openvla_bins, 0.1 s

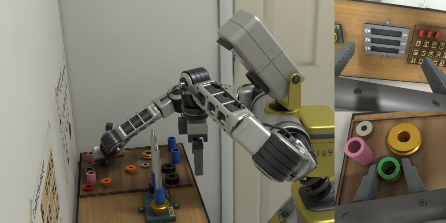R -234 184 2037, -20 40 89, 94 -17 29, 38. L 77 121 1364, 5 93 37, 1 37 -93, 110. Base. Camera 945, -5 -93 -37

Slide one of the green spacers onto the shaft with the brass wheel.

128 128 128 128 128 128 49 128 128 128 128 128 128 255 128 128 128
